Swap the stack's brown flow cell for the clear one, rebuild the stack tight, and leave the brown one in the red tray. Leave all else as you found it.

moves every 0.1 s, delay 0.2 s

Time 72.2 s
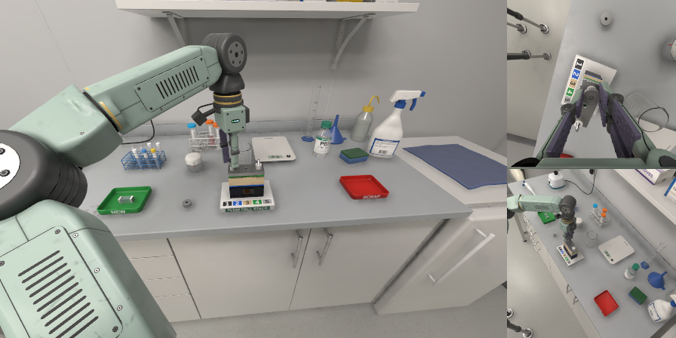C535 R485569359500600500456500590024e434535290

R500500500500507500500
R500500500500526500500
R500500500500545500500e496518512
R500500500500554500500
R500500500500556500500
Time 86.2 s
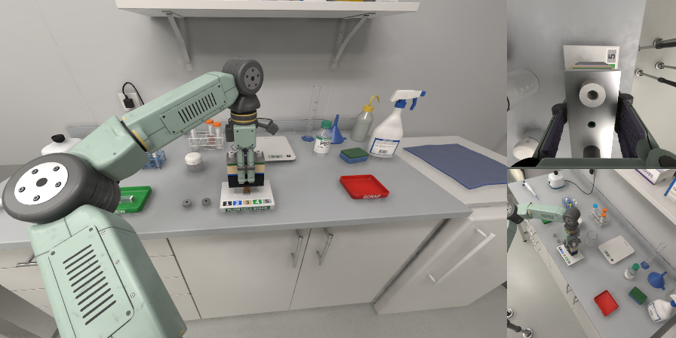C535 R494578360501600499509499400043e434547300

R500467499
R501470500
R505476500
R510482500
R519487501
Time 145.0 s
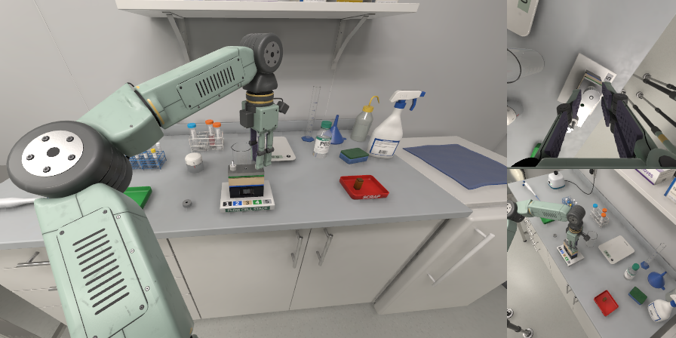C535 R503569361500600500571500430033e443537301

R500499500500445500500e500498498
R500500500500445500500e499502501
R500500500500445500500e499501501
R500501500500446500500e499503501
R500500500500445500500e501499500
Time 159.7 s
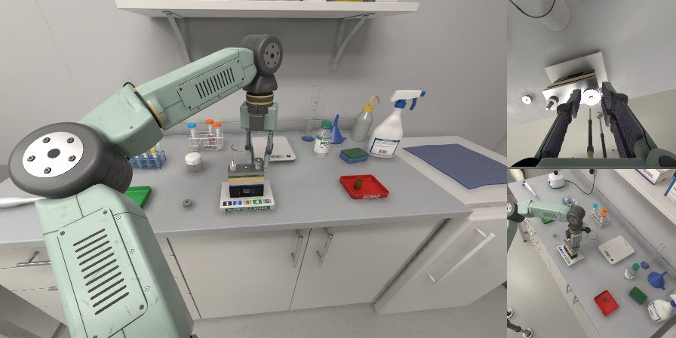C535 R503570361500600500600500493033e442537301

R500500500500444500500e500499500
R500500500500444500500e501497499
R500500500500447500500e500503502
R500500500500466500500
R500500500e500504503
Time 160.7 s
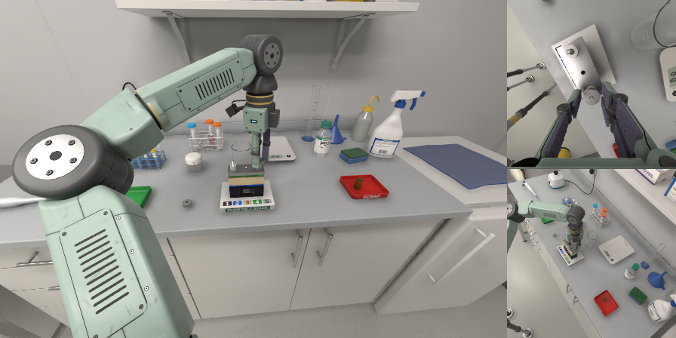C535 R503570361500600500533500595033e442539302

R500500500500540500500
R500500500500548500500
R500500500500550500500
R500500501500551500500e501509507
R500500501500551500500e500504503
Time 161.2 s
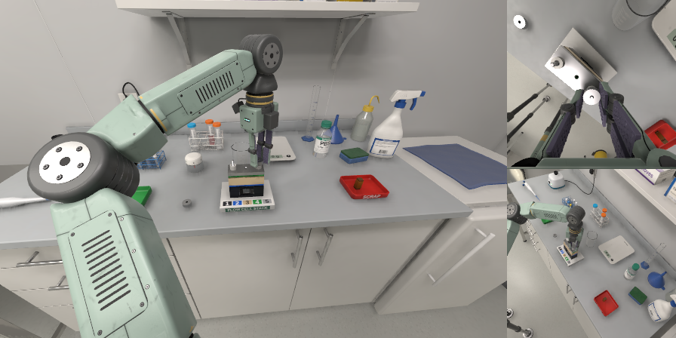C535 R503570361500600500573500569025e442543304

R500500501500549500500
R500500500500550500500e500499499
R500500500500550500500
R500500500500550500500e500497498
R501500500500551500500
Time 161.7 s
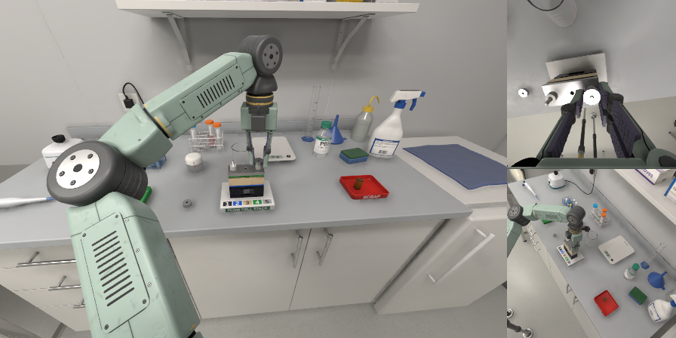C535 R503570361500600500599500484024e442546306

R501500500500550500500e500499499
R501500500500551500500e500499499
R501500500500550500500e499501500
R501500500500550500500e499499499
R501500500500549500500
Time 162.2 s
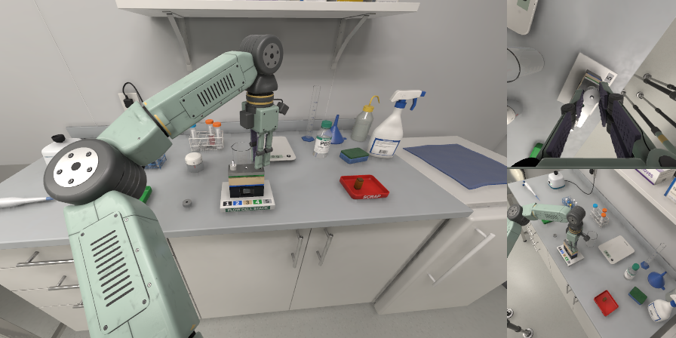C535 R503570361500600500548500412024e442546306

R501500499500545500500e500501500
R500500499500541500500e499498498
R500500499500535500500
R500500499500529500500
R500500499500523500500e500499499
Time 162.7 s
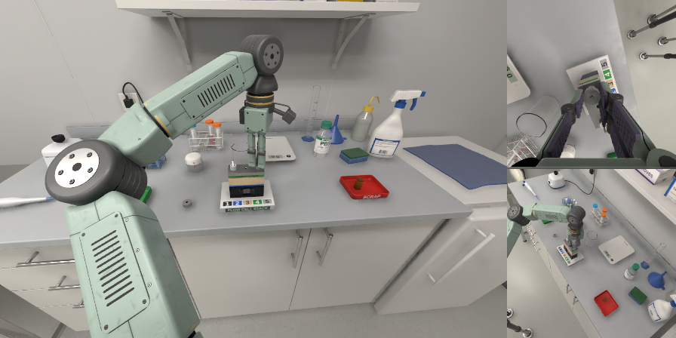C535 R503570361499600500461500408024e442546307

R500500499500518500500e499492494
R500500499500510500500
hold
hold
R500500499500502500500
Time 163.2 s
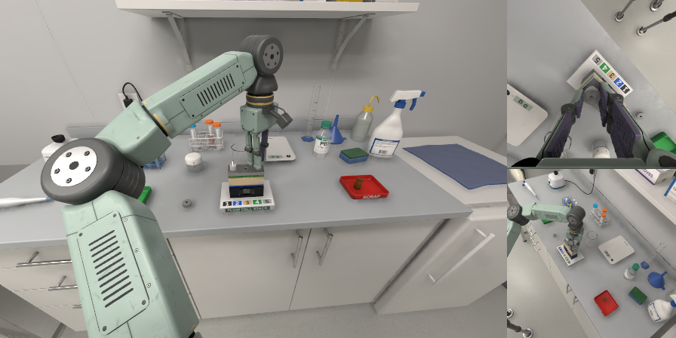C535 R503570361499600500435500424024e442545306

R500500499500505500500
R500500499500510500500
R500500499500515500500
R500500499500518500500
R500500499500519500500
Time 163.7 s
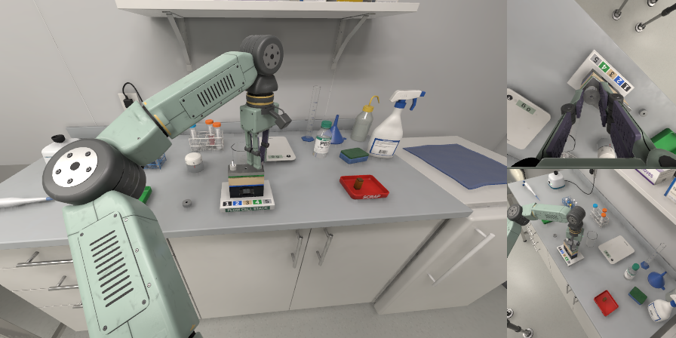C535 R503570361499600500429500430024e442546306

R500500499500519500500e499498498
R500500499499519500500e499492494
R500500499499519500500
R500500499500518500500
R500500499500514500500
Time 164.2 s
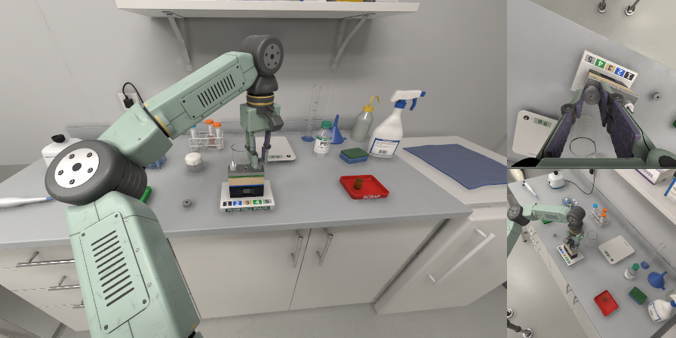C535 R503570361500600500408500460024e442545306

R500500499500510500500
R500500500500499500500
hold
hold
hold
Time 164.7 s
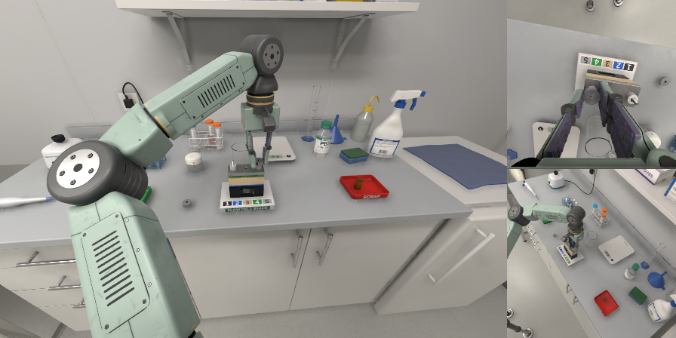C535 R503570361500600500404500473024e442546307

hold
R500500499500499500517
hold
hold
hold
hold
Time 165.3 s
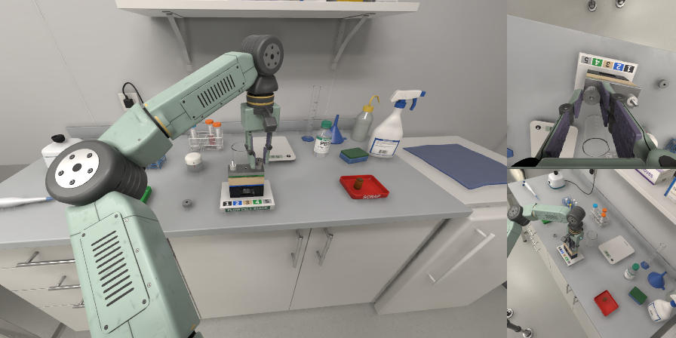C535 R503570361500600500404500472036e442546307

hold
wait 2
R500491500500497500500
R499482500500493500500
R494480499500481500500
R487485498500469500500
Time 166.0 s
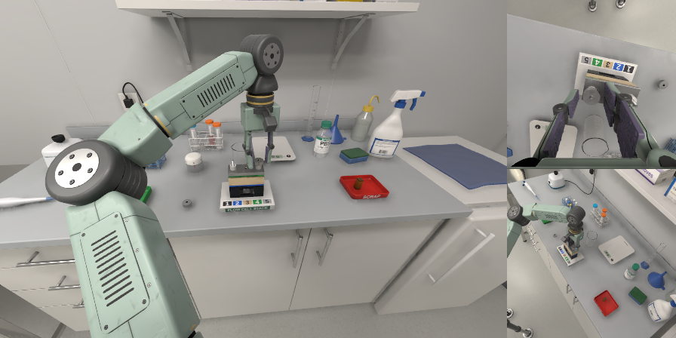C535 R503567361500600500405500469041e443544306

R475490496500459500500
R466493494500454500500
R460498493500452500500
R460502493500453499500
R460506493500452499500
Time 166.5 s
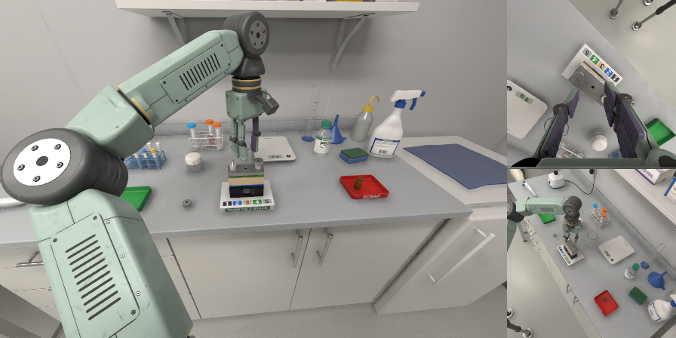C535 R494561359499600500437500422041e439538299

R461510493500452500500
R464515493500451500500e482502476
R467518494500451500500e483506479
R467523494499451500500e483507479
R468526494499451500500e482512482
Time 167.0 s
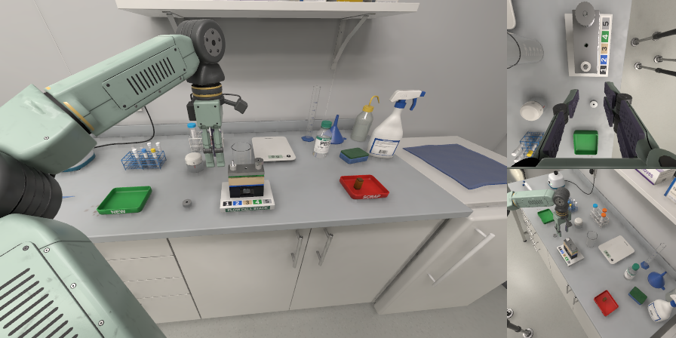C535 R473565355500600501519501402041e429536283

R468530494500451500500e483512481
R469533495500452500500e485510480
R472531495500452500500e486514484
R477529496500453500500e489512487
R485524498500463500500e494505490
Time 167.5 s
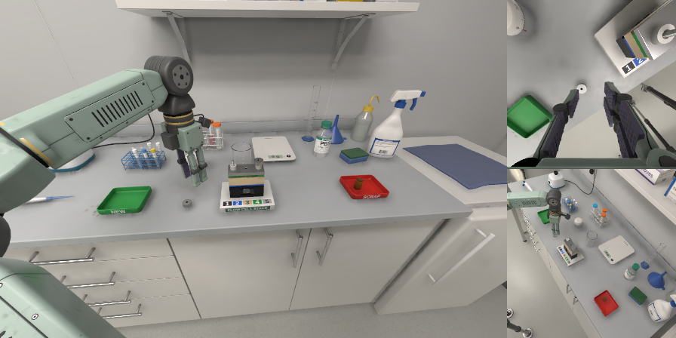C535 R457580352500600500588500453041e420541273

R491518498500473500500e497500493
R497509499500486500500
hold
hold
hold
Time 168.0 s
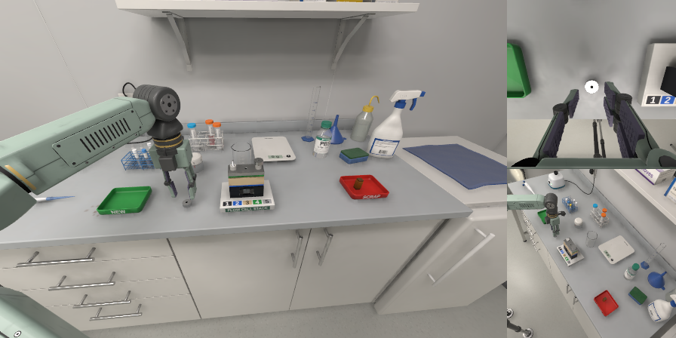C535 R449591351501600500599499510041e416545268

hold
R500507500
R500515501
R501520501
R501519500
R500516500
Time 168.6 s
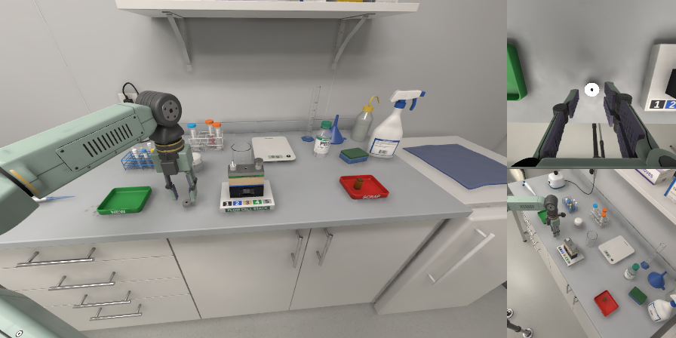C535 R449595351500600500599500510041e416546268

R500512500
R500507500
hold
hold
R500500500
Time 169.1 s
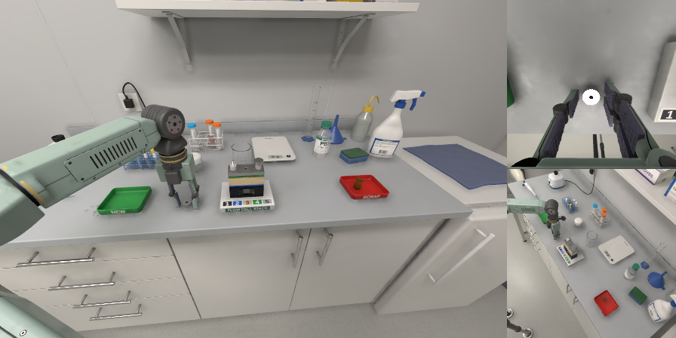C535 R450601351500600500599500510041e415549268

R500500500500500500478
hold
hold
hold
hold
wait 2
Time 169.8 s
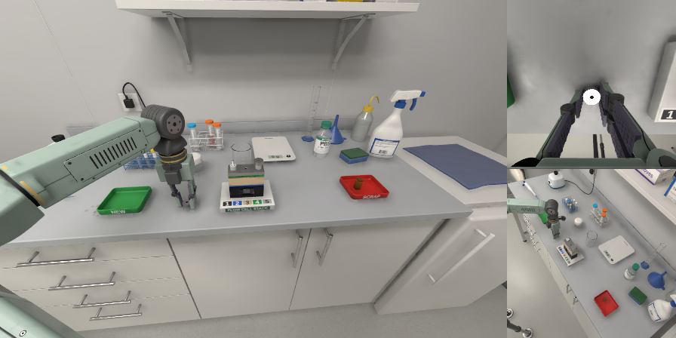C535 R449601351500600500599500510025e415549268

R500500500500500500494
hold
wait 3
R500490500
R501480500500499500500
R503473501500492501500e503497505
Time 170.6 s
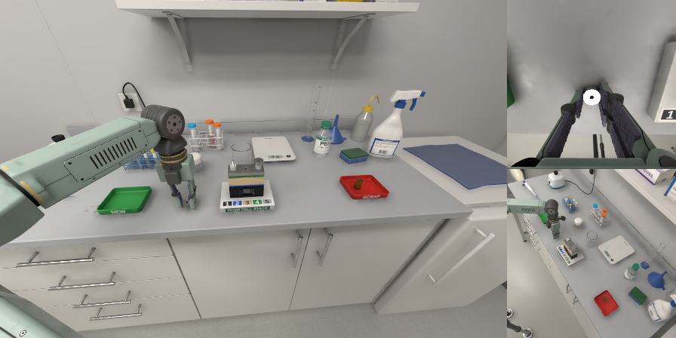C535 R449601351501600500599499510024e415549268

R506470502500483501500e505496508
R514467504500470500500e510488511
R523463505500459500500e514483514
R531460506500454500500e518480518
R534460507499454500500e520483522
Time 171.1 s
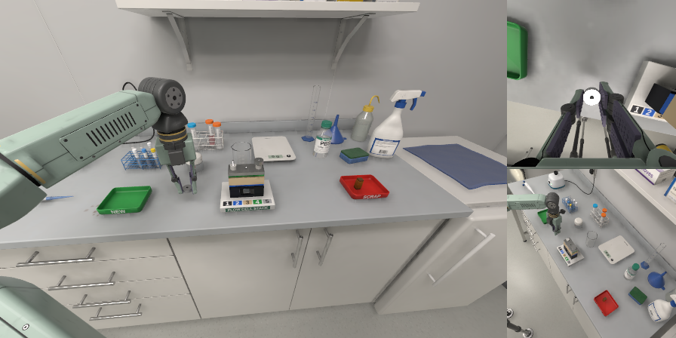C535 R455583353500600500588500548024e419543272

R536461508499454500500e522486525
R537462508500453500500e523487526
R536469508500455500500e523486522
R535476508500456500500e522490522
R531490507500460500500e518493516
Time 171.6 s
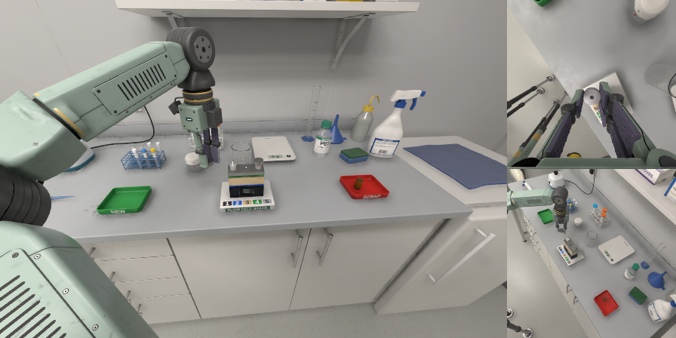C535 R472565356500600500531500595024e428537282

R527500506501464500500e513497513
R518509504500473500500e504506511
R509513502500482499500e498508507
R502510501500490499500e497505501
hold
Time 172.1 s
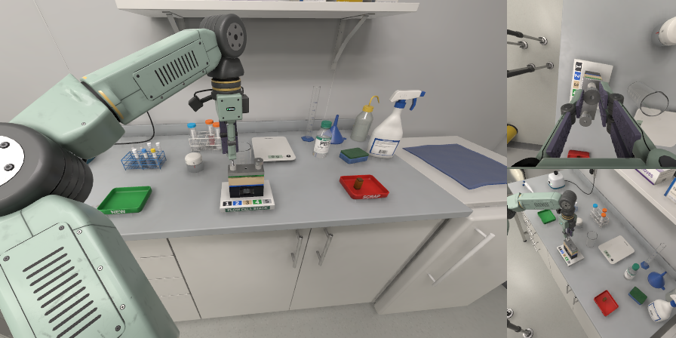C535 R485563359499600500470500595024e436534291

hold
hold
hold
R500501500
R500502500
R500503500
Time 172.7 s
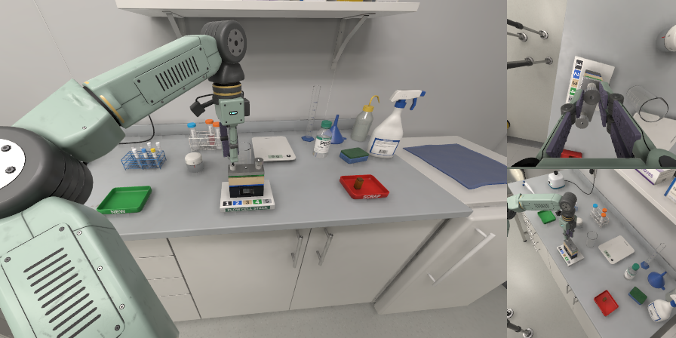C535 R485565359500600500465500594024e435535291

R500504499
R500505499
R500505500
R500505501
R500505500
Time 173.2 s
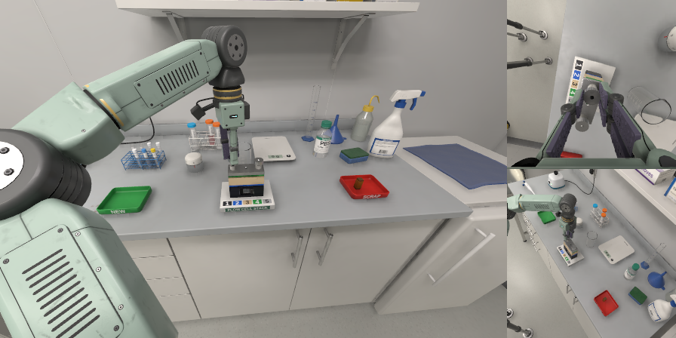C535 R485567359500600500465500594024e435535291

R500505500
R500505500
hold
hold
R500500500
hold
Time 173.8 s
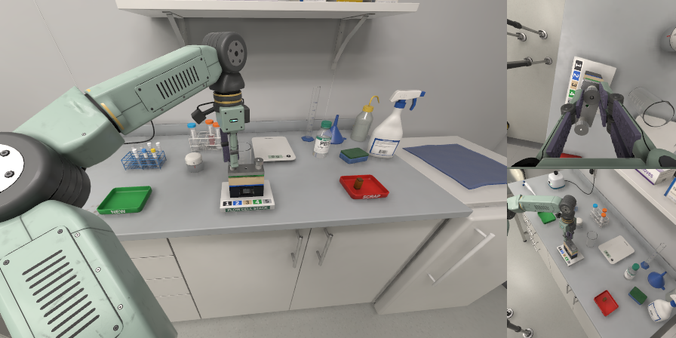C535 R485569359500600500465500594024e434536291

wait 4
R500500501500510500500
R500500501500521501500
R500500501500536500500
R500501501500549500500
R500501501500556500500
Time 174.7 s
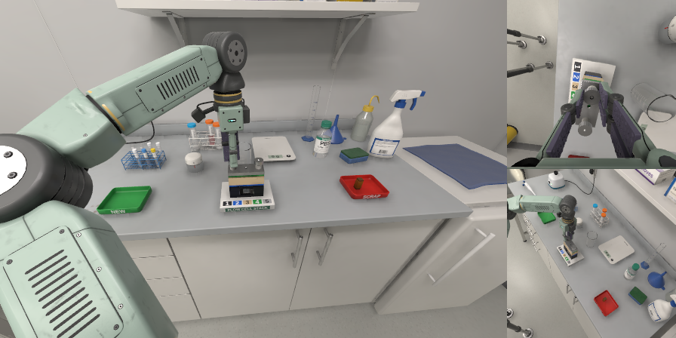C535 R485568359500600500479500598024e434537292

R500501501500558500500
R500501501500557499500e498511506
R500501501500557499500
R500501501500557500500e499501500
R501501500500556500500
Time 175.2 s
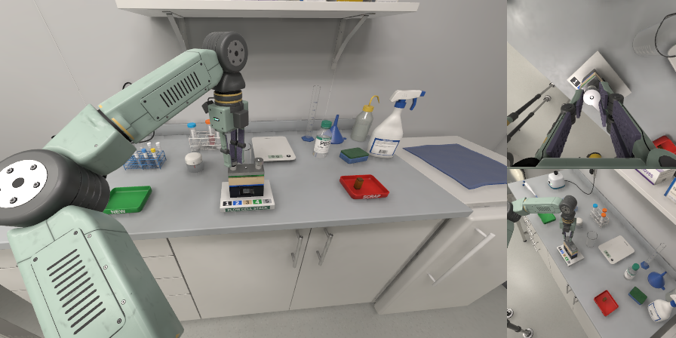C535 R485569359500600500575501566024e432546297

R501501500500555500500e500498498
R500501500500556500500e500498498
R500501500500557499500e500497498
R500501500500558500500e500501501
R500501500500557500500e500499499
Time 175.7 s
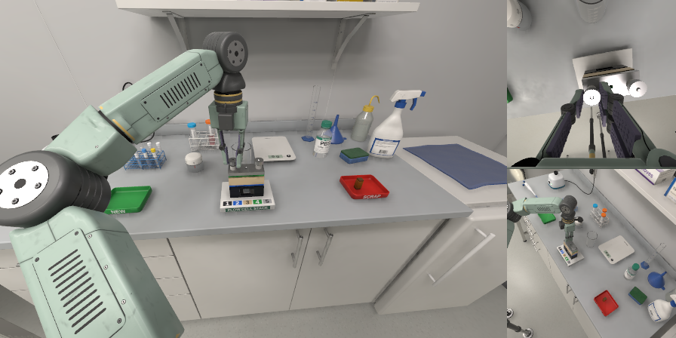C535 R485569359499600500598501482024e433545297

R500501500500557500500e500501501
R500501500500557500500e500499500
R500501500499557500500e500502501
R500501500500557500500e500499500
R500501500500557500500e500502501
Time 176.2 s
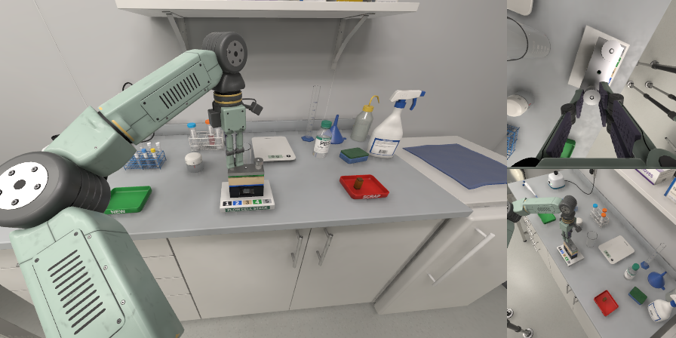C535 R485569360500600500525500403024e432546297

R500501500500557500500e500500500
R500501500500556500500e500502501
R500501500500556500500e500499499
R500501500500557500500e500501501
R499501500500556500500e500499500
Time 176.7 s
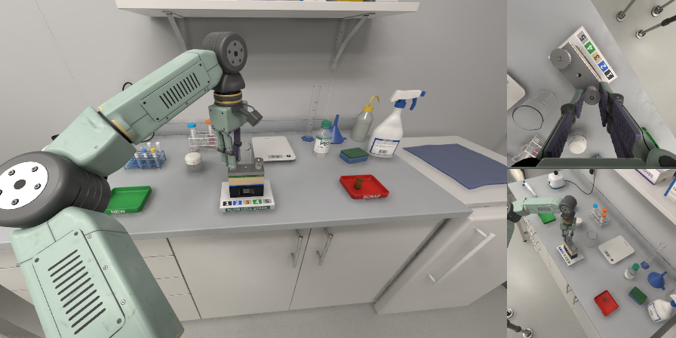C535 R485569359500600500438500421024e432546297

R499501500500557500500e500502502
R499501500500558500500e500500500
R500501500500553500500
R500501501500534500500
R500501501500513500500
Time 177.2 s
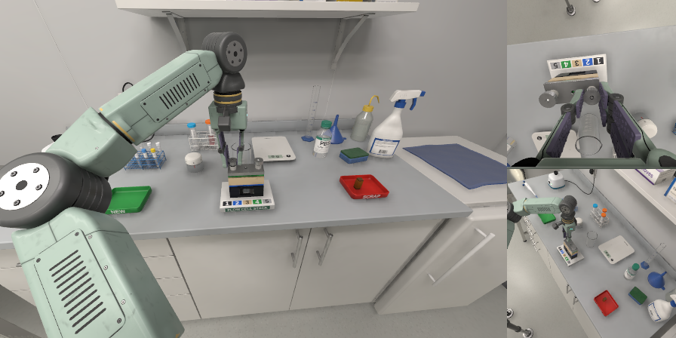C535 R485569359500600500402500522024e432547298

hold
hold
R499501501500498500510
R500501501500493500509
R500501500500475500500
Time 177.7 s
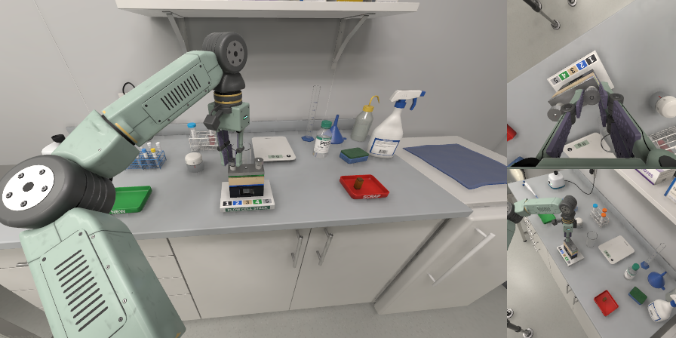C535 R485569359500600500409500541025e432548298

R500500500500456500500e500483489
R500499500500447500500
R500499500500445500500
R500500500500446500500
R500500500500445500500e503487491
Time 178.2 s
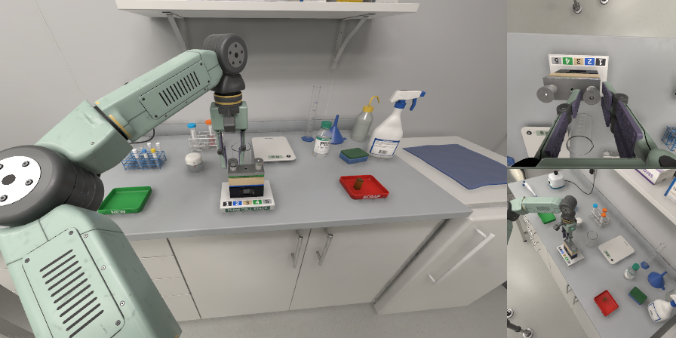C535 R485569360500600500405500470033e433541294

R500500500500445500500e502493495
R499500500500445500500e499501500
R500500500500445500500e499501500
R500500500500446500500e500502501
R500500500500445501500e501498499
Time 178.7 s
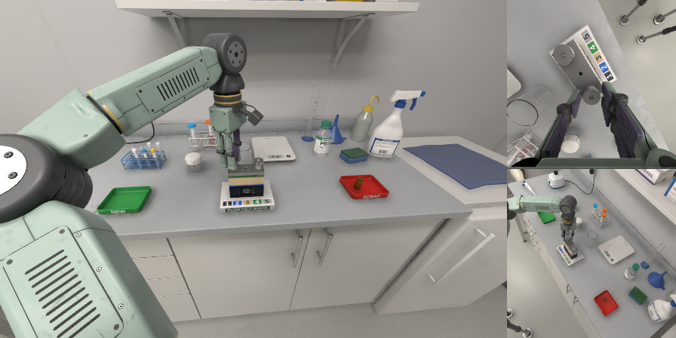C535 R485569359500600500473500404033e434537292

R500500500500445500500e500499500
R500500500500445500500e499501501
R500500500500445500500e500501500
R500500500500446500500e500502501
R500500500500446500500e501497498
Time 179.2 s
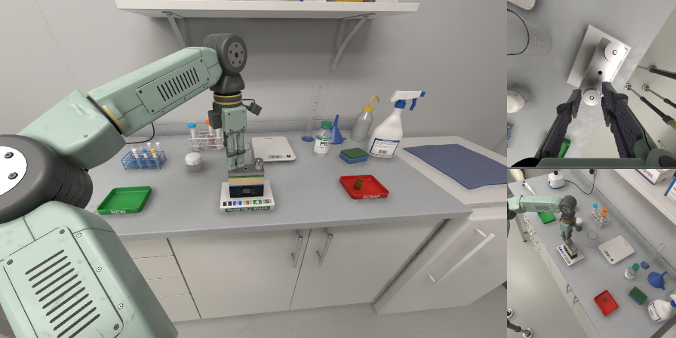C535 R485569359500600500559500419033e434537292

R500500500500445500500e500500500
R500500500500444501500e500499500
R500500500500446500500e500501501
R500500500500446500500e499502501
R500500500500445500500e500500500
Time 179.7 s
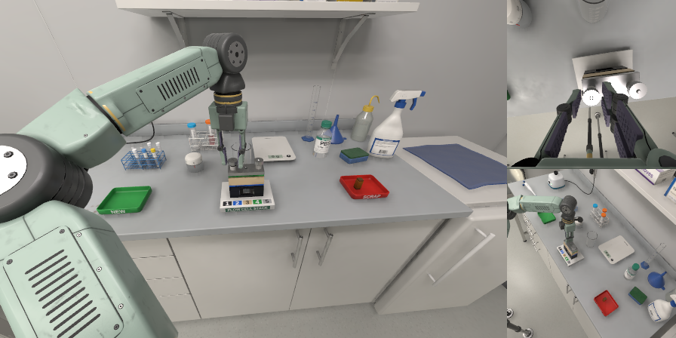C535 R485569359500600500600500504033e434537291

R500500500500446500500e500499500
R500500500500445500500e501498498
R500500500500444500500e500502501
R500500500500444500500e500500501
R500499500500446500500e500501501
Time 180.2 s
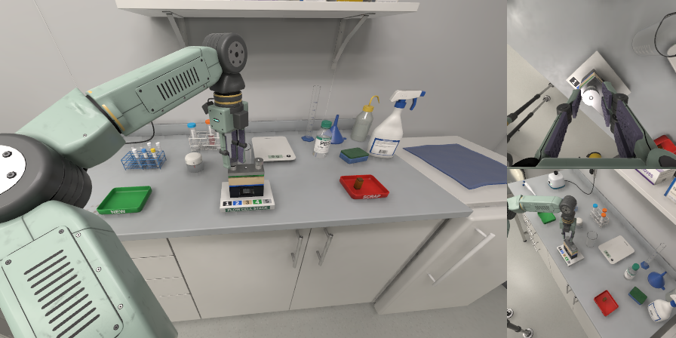C535 R485569360500600500551500586033e434537291

R500500500500445500500
R500500500500449500500e504488492
R500499499500466500500
hold
hold
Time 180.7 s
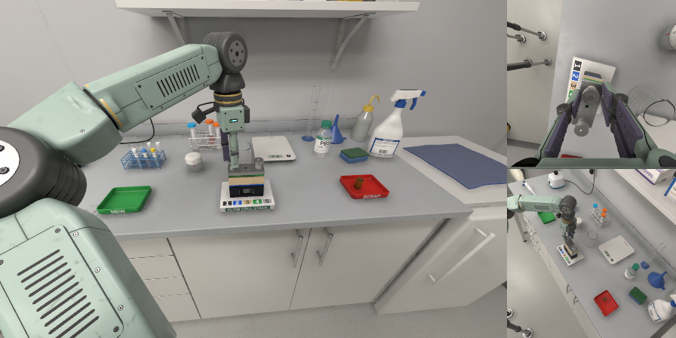C535 R485569359500600500458500591033e435534289

R500501500500500500500
R500500500
R500500500500500500485
R500500500500502500500
R500500500500508500500
R500500500500525500500
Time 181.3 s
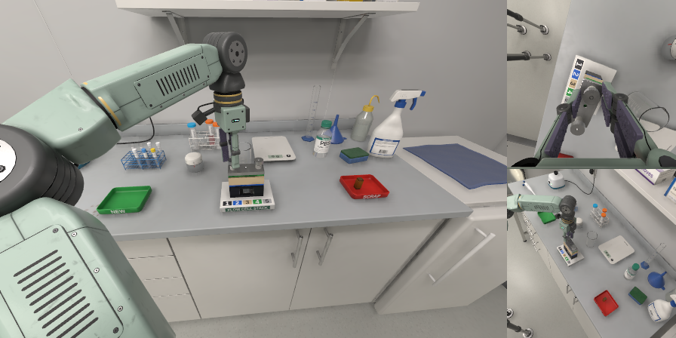C535 R485569359500600500457500590032e435533289

R500500501500543500500
R500500501500552500500
R500500501500554500500e496521514
R500500501500555500500
R500500501500554500500
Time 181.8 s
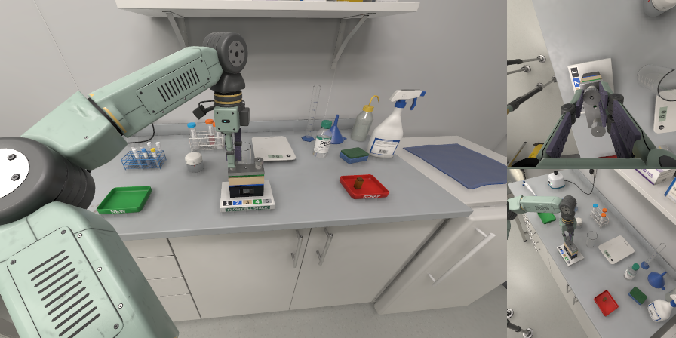C535 R485569359500600500528500596024e433541294

R500500501500555500500e499507504
R500500501500555500500
R500500501500555500500e500499500
R500500501500554500500e500500500
R501500500500554500500e501497499
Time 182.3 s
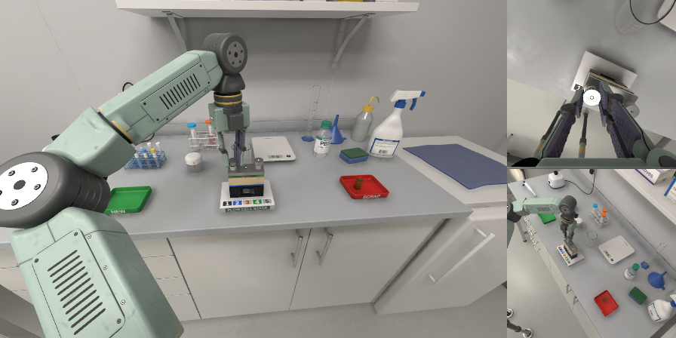C535 R485569359500600500592500539024e432546297

R501500500500556500500e501501501
R501500500500555500500e500498499
R500500500500554500500e500501501
R500500500500554500500e500498499
R500500500500554500500e500502501
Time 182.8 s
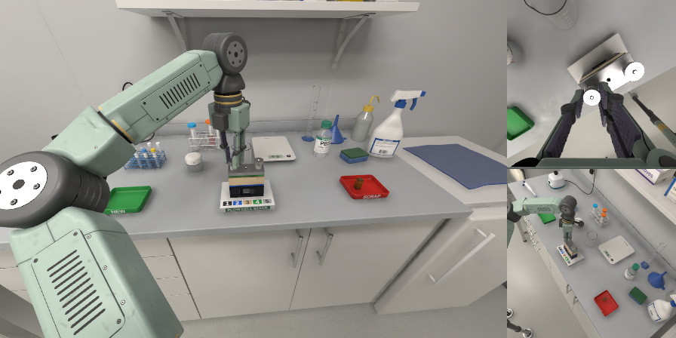C535 R485569359500600500583500444024e432546297

R500500500500554500500e500501501
R500500500500555500500e501501502
R500500500500554500500e501499500
R500500500500556500500e500500500
R500500500500555500500e500498499
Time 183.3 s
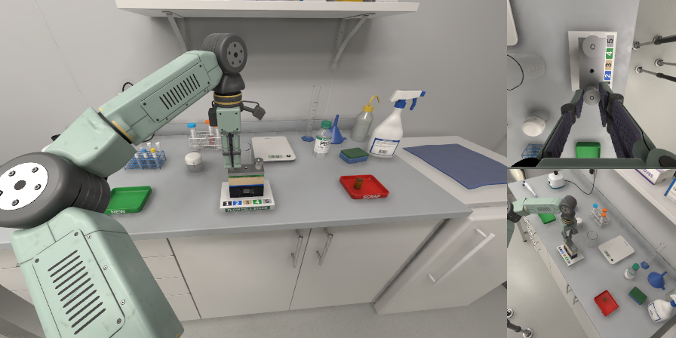C535 R485569360500600500500500400024e432546297

R500500500500555500500e500500501
R500500500500555500500e500499499
R500500500500555500500e500501501
R500500500500554500500e500499499
R499500500500555500500e500500500
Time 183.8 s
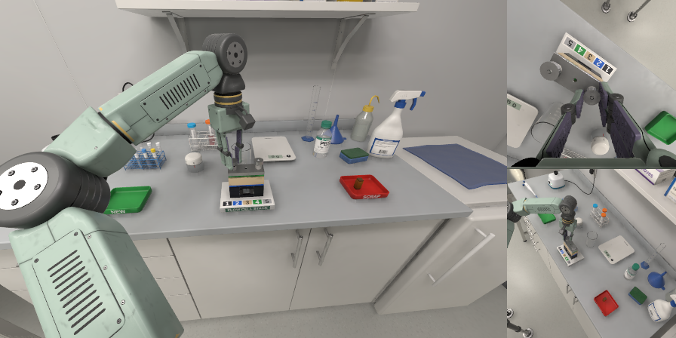C535 R485569359500600500412500453024e432546297

R499500500500555500500
R499500500500551500500
R499500500500533500500
R500500500500513500500
hold
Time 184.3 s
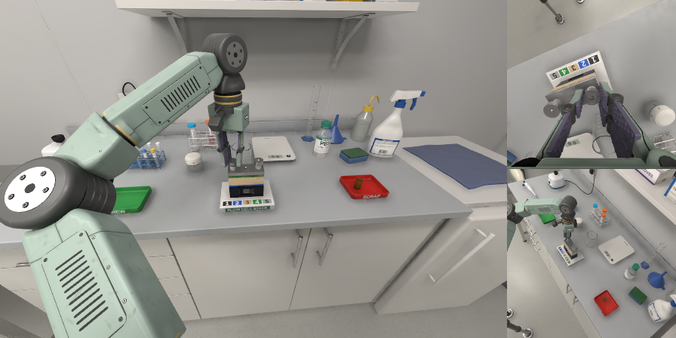C535 R485569359500600500406500535024e432549299

hold
R499500500500498500510
R499500500500493500509
R499500500500475500500
R500499500500457500500e501484490
R500499500500447500500
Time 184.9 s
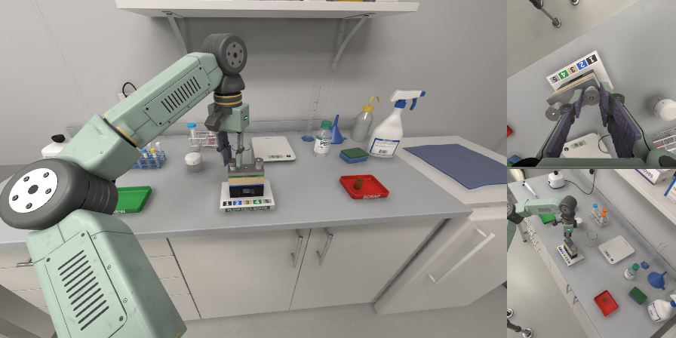C535 R485569359500600500405500532033e432549299

R500500500500446500500
R500500500500446500500
R500500500500446500500
R501499500500446500500e503487492
R500500500500446500500e501492495
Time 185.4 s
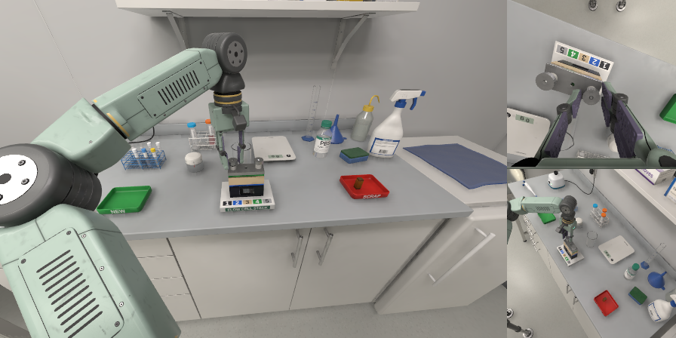C535 R485569359500600500419500441033e433539292

R500500500500445500500e499500500
R500500500500445500500e500498499
R500500500500447500500e500501500
R499500500500445500500e500500499
R500500500500446500500e500501501
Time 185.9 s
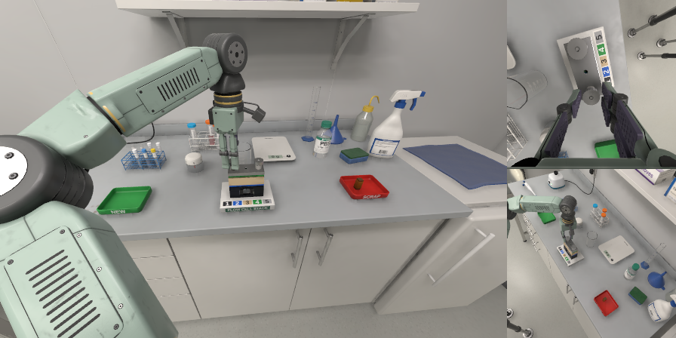C535 R486569359500600500493500400033e434537292

R500500500500445500500e499502502
R500500500500445500500e500500500
R500501500500446500500e500499499
R500500500500445500500e501498499
R500500500500445500500e500502502
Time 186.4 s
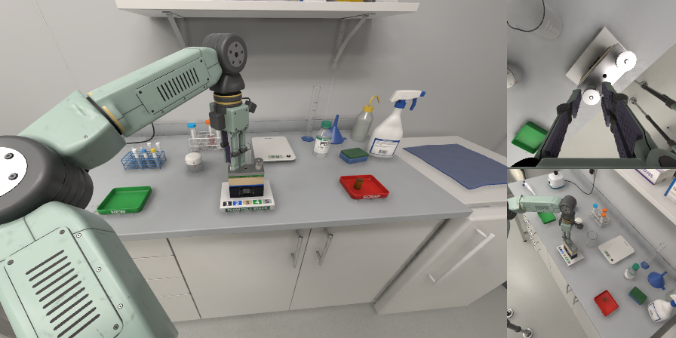C535 R485569359500600500585500447033e434537291

R500500500500445500500e500501501
R500500500500445500500e500501501
R500500500500445501500e501497499
R500500500500446500500e501499500
R500500500500446500500e500501501
